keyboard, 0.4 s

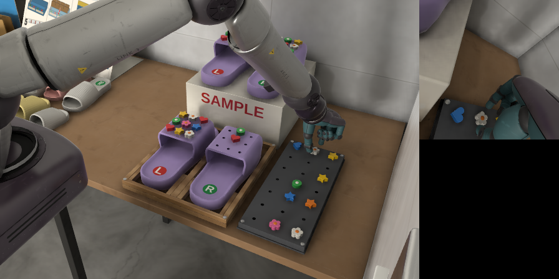R 261 631 835, 3 100 2, 74 -3 67, 18, tips 15 24 125, 15 70 126, 6 43 74, -10 40 66, -21 39 60. Base. Camera 656, 0 59 80, 100 0 0

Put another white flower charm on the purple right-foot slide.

> f8 x1
